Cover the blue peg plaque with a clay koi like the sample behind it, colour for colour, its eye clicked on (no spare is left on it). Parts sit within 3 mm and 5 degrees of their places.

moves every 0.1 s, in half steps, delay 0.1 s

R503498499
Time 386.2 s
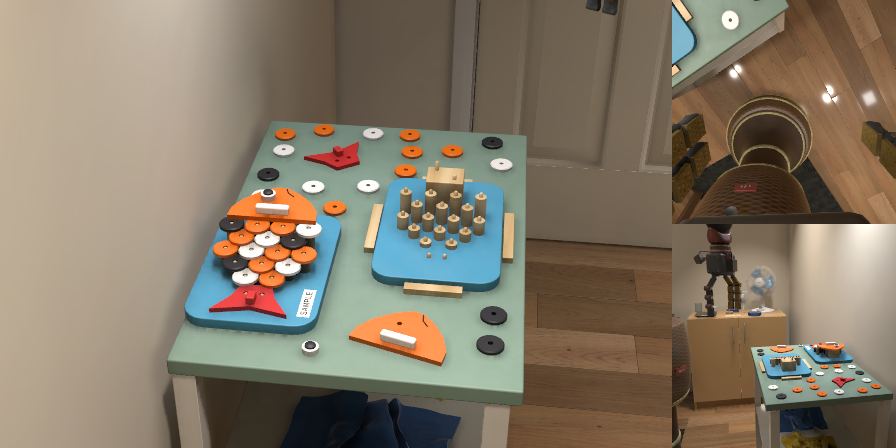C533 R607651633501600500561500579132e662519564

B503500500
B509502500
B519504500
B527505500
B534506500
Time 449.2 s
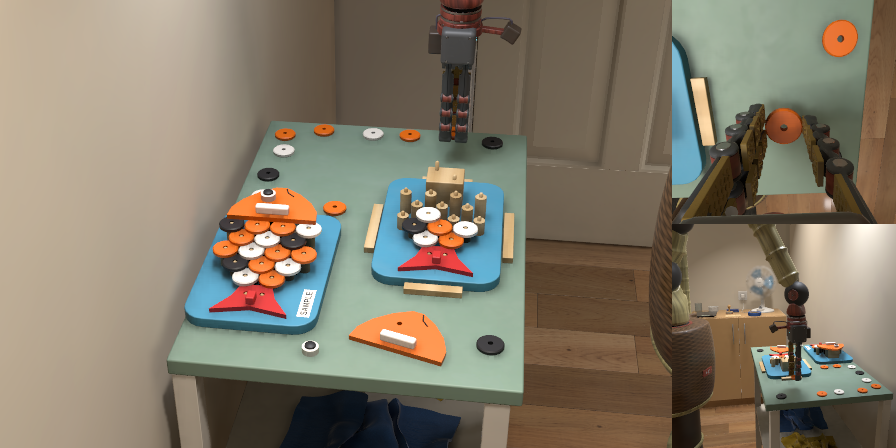C533 R548705639500600500514500599034e597550601

R494450398
R492462391
R494476387
R492484387
R492494387497500501500
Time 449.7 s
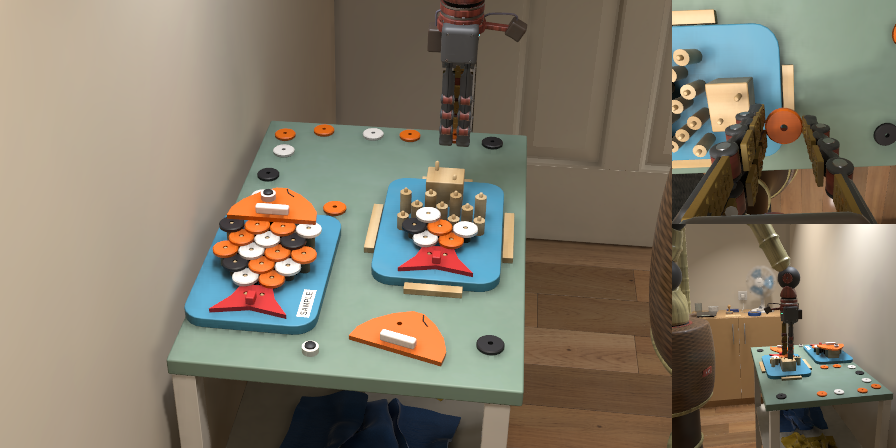C533 R546694613500600501514499599034e601539584

R492502387
R494512392
R495520401
R496528419
R497534438
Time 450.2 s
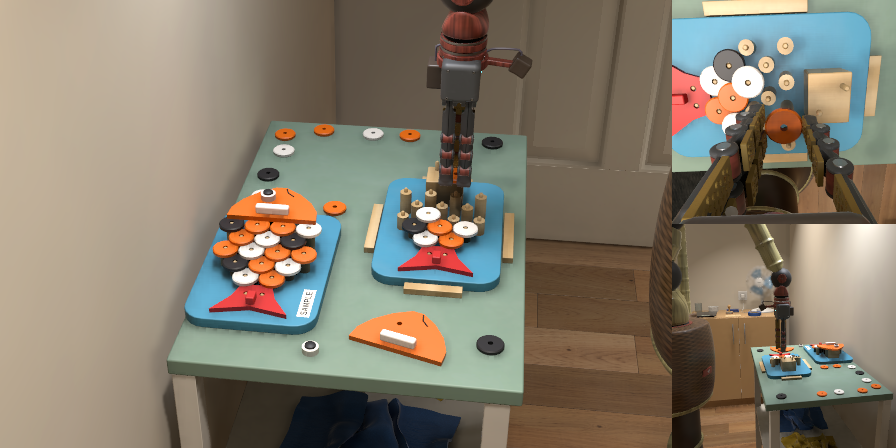C533 R543697586500600501514499599034e600537571

R499534461
R501528481
R502516494
hold
hold
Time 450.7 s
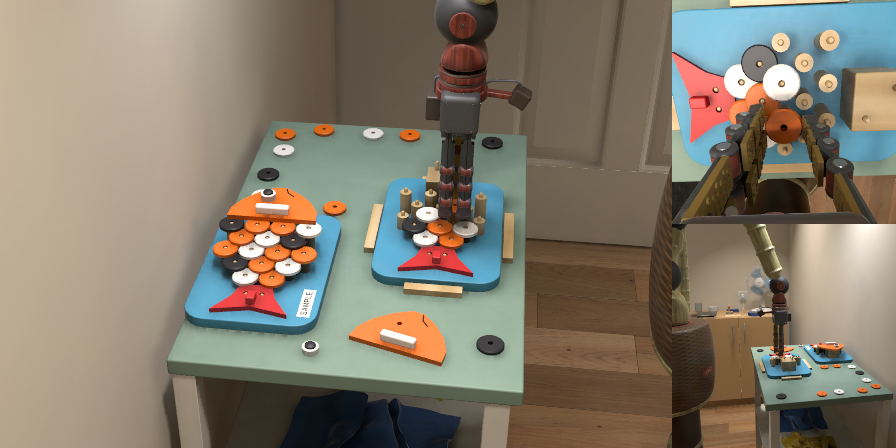C533 R543704579500600500514500599034e594541568

hold
R503504499
R501510498
R503512499
R502510501
R504510501
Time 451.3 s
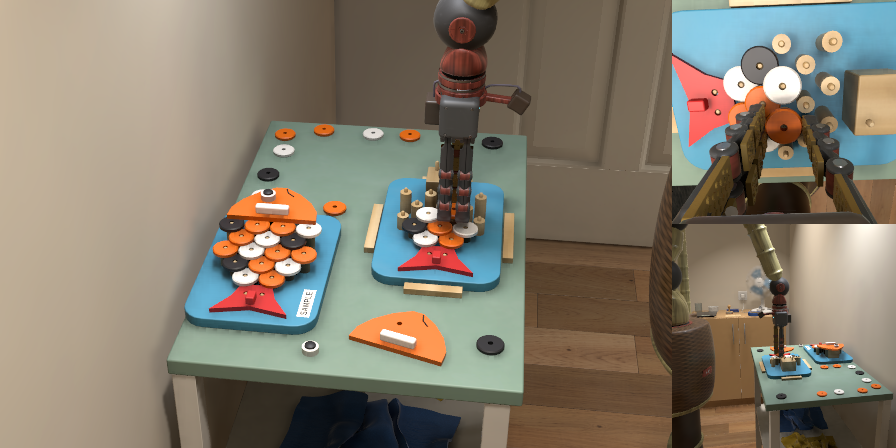C533 R542705579500600500514500599034e593543568

R504510500
hold
R503500499
hold
hold
R504498501500500500510
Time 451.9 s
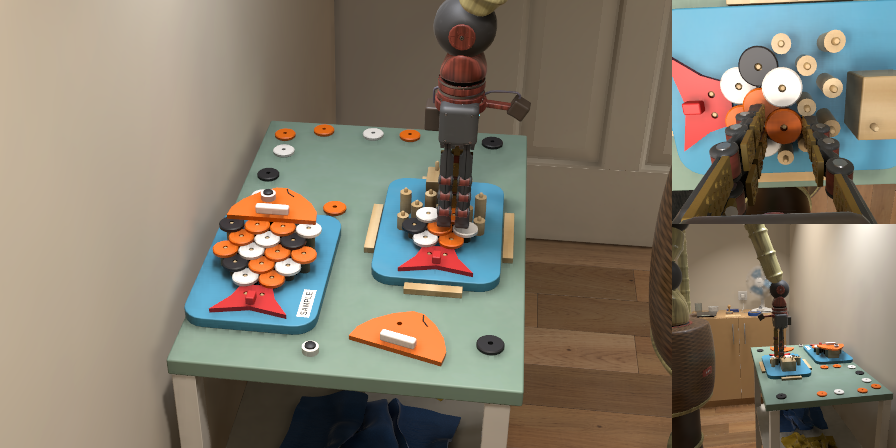C533 R543707579500600500514500599034e592544568

R504498501500500500506
hold
R503498499
hold
hold
R502488501
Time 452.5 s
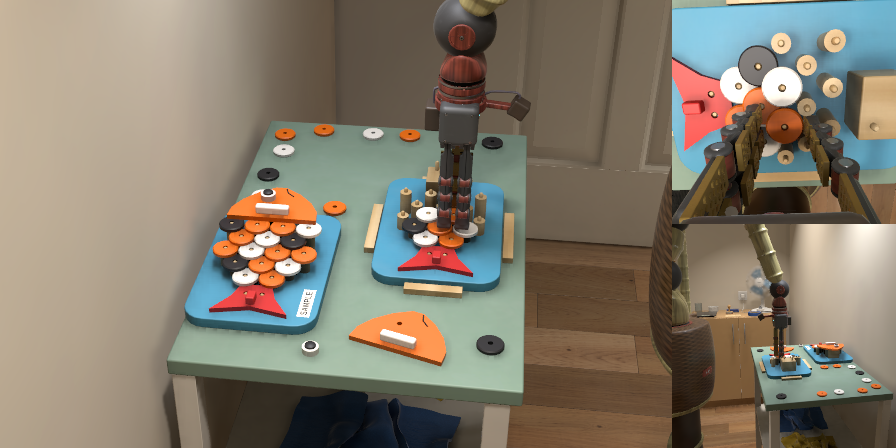C533 R543708579500600500514500599040e592544568

R504470501
R500450515500500500503
R498438538
R492440568
R489456592
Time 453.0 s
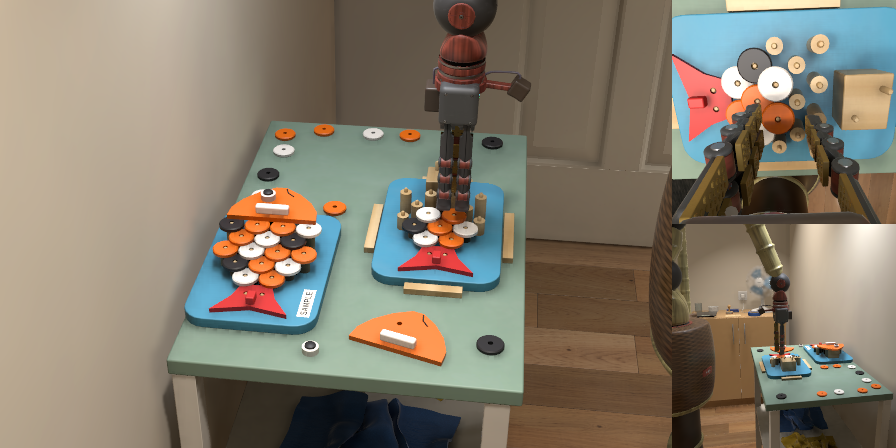C533 R542699582500600500514500599040e597539569

R486476609
R486490615
R486500615
R486506615
R489514614
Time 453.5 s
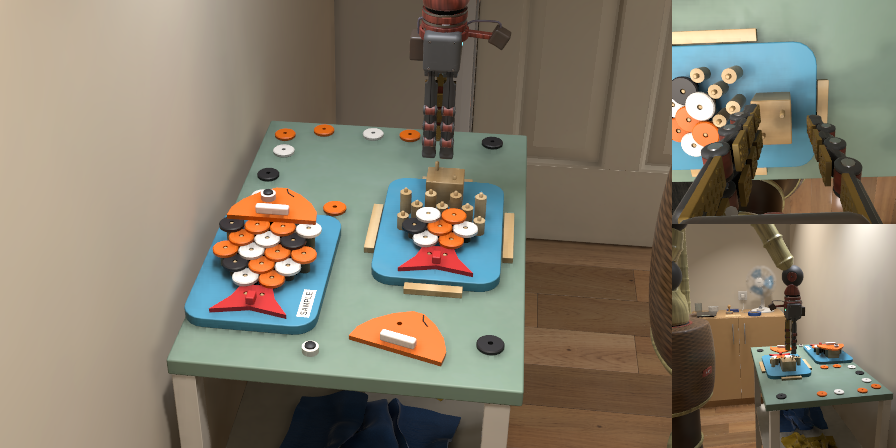C533 R538694609500600499514501599043e598540581

R487518613
R487524611
R487530611
R487534607
R487538601
